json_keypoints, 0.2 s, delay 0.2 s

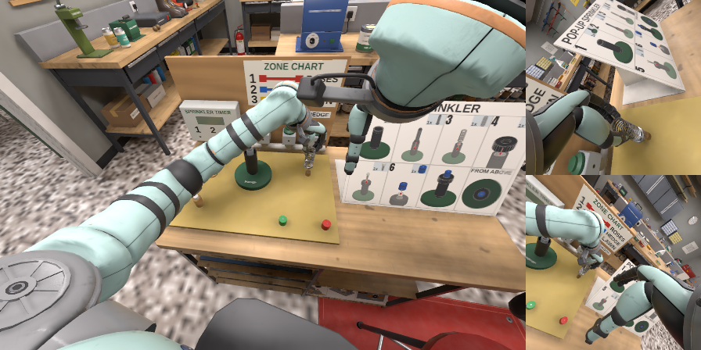R 405 -16 322, 0 0 -100, 100 0 0, 81, tips 13 -10 103, 18 89 104, 3 90 105. L 592 53 131, 0 0 -100, -76 64 0, 24, tips 13 -21 105, 18 -56 106, 3 -57 105. Camera 147 28 527, 59 25 -76, 34 -94 -5
{"right": {"points": [405.1, -16.1, 441.8, 354.4, -16.1, 321.9, 455.0, -16.1, 321.6], "thumb": [12.6, -10.3, 103.3], "index": [17.8, 89.0, 104.3], "middle": [3.4, 89.6, 105.3]}, "left": {"points": [591.7, 53.0, 250.9, 575.1, 66.7, 130.9, 608.5, 38.6, 131.0], "thumb": [12.6, -20.5, 104.6], "index": [18.0, -56.1, 105.5], "middle": [3.2, -57.4, 105.1]}}

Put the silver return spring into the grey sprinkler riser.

{"right": {"points": [405.0, -15.8, 441.7, 354.4, -15.9, 321.8, 455.0, -15.8, 321.7]}, "left": {"points": [571.8, 112.4, 304.5, 560.7, 121.4, 184.5, 582.7, 102.8, 184.5], "thumb": [13.6, -30.5, 102.6], "index": [17.0, -50.1, 103.5], "middle": [3.2, -53.4, 104.1]}}
